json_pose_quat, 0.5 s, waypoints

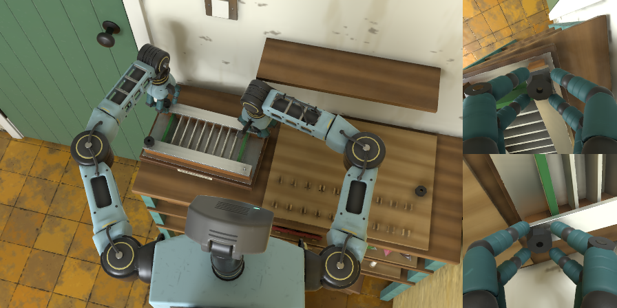R 532 -54 89, 15 -3 -99, 52 85 6, 23, tips 19 -19 131, 19 20 131, -19 20 131, -19 -19 131. L 605 230 89, 0 0 -100, 84 -53 0, 23, tips 18 20 131, 19 -19 131, -19 -20 131, -19 19 131. Base. Camera -185 -47 1409, 43 5 -90, 5 -100 -3
{"right": {"position": [0.532, -0.054, 0.089], "rotation": [0.078, 0.271, 0.959, 0.007], "gripper": 0.023, "thumb": [0.019, -0.019, 0.131], "index": [0.019, 0.020, 0.131], "middle": [-0.019, 0.020, 0.131], "ring": [-0.019, -0.019, 0.131]}, "left": {"position": [0.605, 0.230, 0.089], "rotation": [0.000, -0.876, -0.482, 0.001], "gripper": 0.023, "thumb": [0.018, 0.020, 0.131], "index": [0.019, -0.019, 0.131], "middle": [-0.019, -0.020, 0.131], "ring": [-0.019, 0.019, 0.131]}, "base": [0.000, 0.000, 0.000]}

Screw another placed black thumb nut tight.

{"right": {"position": [0.532, -0.055, 0.089], "rotation": [0.068, -0.328, 0.941, -0.039], "gripper": 0.013, "thumb": [0.019, -0.015, 0.131], "index": [0.019, 0.015, 0.131], "middle": [-0.019, 0.015, 0.131], "ring": [-0.019, -0.015, 0.131]}, "left": {"rotation": [0.001, -0.440, -0.898, 0.000], "gripper": 0.011, "thumb": [0.018, 0.013, 0.131], "index": [0.019, -0.015, 0.131], "middle": [-0.019, -0.015, 0.131], "ring": [-0.019, 0.014, 0.131]}}
